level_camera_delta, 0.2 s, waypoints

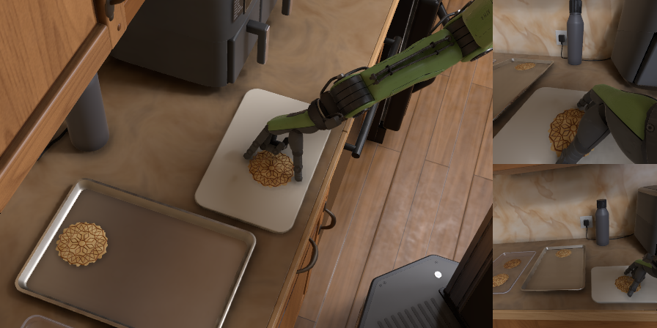R 90 1238 889, -24 85 -47, -89 0 46, 72, tips 15 -12 123, 15 106 124, 6 44 75, -10 40 66. Camera 2169, 2 81 58, 100 -3 0

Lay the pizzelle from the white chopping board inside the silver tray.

R500501501500500500499t500500500i500500500m500499500r500500500
